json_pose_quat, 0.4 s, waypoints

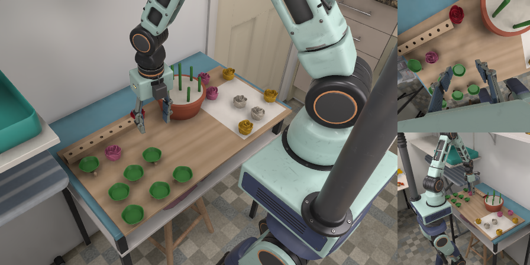R 436 142 917, 7 -2 -100, -15 -99 1, 68. Base. Camera -146 531 1586, 50 -49 -72, -67 -74 3
{"arm": {"position": [0.436, 0.142, 0.917], "rotation": [0.006, 0.997, -0.073, 0.034], "gripper": 0.068}, "base": [0.000, 0.000, 0.000]}

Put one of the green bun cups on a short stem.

{"arm": {"position": [0.407, 0.180, 0.859], "rotation": [0.003, 0.989, -0.147, -0.001]}}
